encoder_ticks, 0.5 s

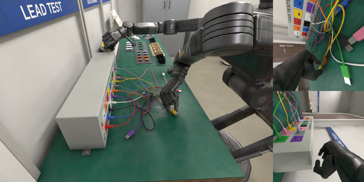R joints 82 40 -70 59 144 -39 -123, 734 -198 172, 80 29 -52, -9 92 38, 6, tips 17 31 106, 18 62 108, 6 43 74, -10 40 66, -21 39 59. L joints 109 15 -124 116 71 -102 108, 403 170 19, -24 54 -81, -94 -35 5, 1, tips 15 -36 124, 17 -60 126, 7 -44 65, -9 -41 57, -21 -41 52. Torso joints 222. Base. Camera 572 623 431, -2 -83 -56, -100 4 -2
2980,2504,1248,2716,3683,1603,654,6,17,31,106,18,62,108,6,43,74,-10,40,66,-21,39,59,3289,2223,632,3363,2855,891,3271,1,15,-36,124,17,-60,126,7,-44,65,-9,-41,57,-21,-41,52,222,0,0,2048

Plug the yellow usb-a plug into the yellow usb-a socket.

2981,2504,1248,2717,3683,1604,655,6,17,31,107,18,62,108,6,43,73,-10,40,66,-21,39,59,3320,2218,635,3386,2866,872,3294,0,18,-48,120,18,-46,121,7,-45,63,-10,-43,55,-21,-42,51,222,0,0,2048
